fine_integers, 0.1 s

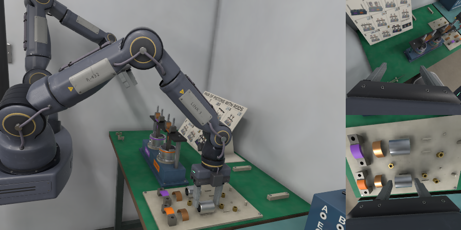R 552 -333 39, 0 1 -100, 100 -3 0, 60. L 451 284 298, 47 -32 -82, -57 -82 0, 92. Base. Camera 152 -910 484, 39 88 -25, 92 -38 10
55226,-33312,3859,-22558,-21794,-33,6027,45121,28438,29753,27091,-8442,8540,9173,0,0,0

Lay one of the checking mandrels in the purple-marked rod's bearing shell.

55233,-33341,3511,-22558,-21805,-55,6027,45088,28444,29766,27091,-8443,8546,9173,-4,0,0
